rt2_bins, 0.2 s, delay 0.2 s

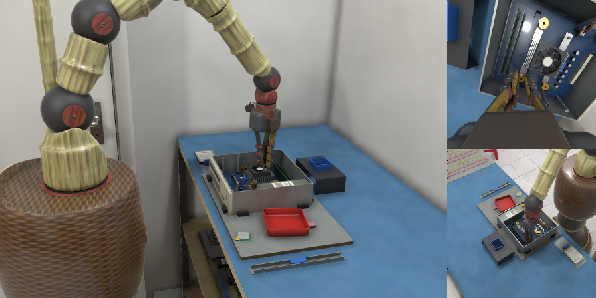R 594 182 59, 0 0 -100, -90 -43 0, 15. Camera 184 -1145 686, 19 90 -39, 98 -20 1

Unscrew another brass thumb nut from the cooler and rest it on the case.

0 128 128 128 128 128 128 198
